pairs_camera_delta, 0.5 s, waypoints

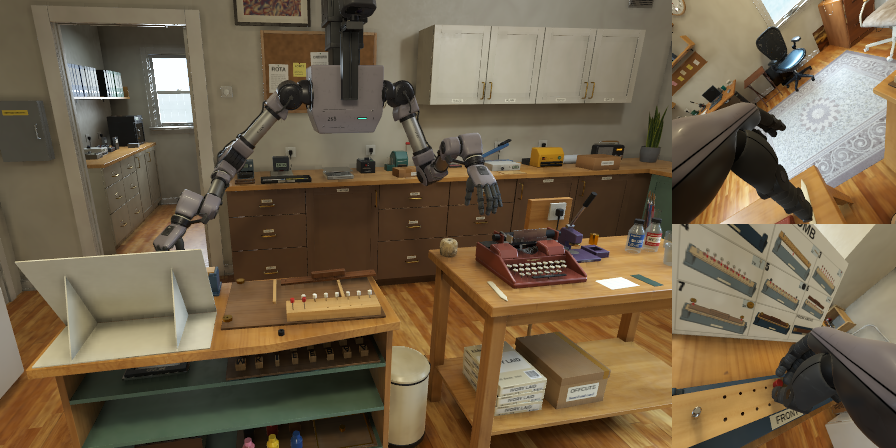R -531 141 1314, 0 96 28, -50 24 -83, 12, tips 14 33 124, 22 62 125, 5 59 125, -12 43 56, -28 41 51. L 469 -58 1350, 1 95 30, -19 -29 94, 96, tips 15 12 123, 26 -105 124, 5 -106 125, -16 -106 122, -40 -102 103. Base. Camera 1478, -1 -95 -30

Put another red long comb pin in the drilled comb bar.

R: position x=+79 y=-26 z=-38 rotation rx=+0.3 ry=-9.0 rz=-2.7 grip=+5 thumb thumb_x=+1 thumb_y=-2 thumb_z=+0 index index_x=+0 index_y=+2 index_z=+1 middle middle_x=+0 middle_y=+5 middle_z=+0 ring ring_x=+0 ring_y=-2 ring_z=+10 little little_x=+0 little_y=-2 little_z=+8 | L: position x=-1 y=+0 z=+0 | base forward=+0 left=+0 turn_left=+0.0
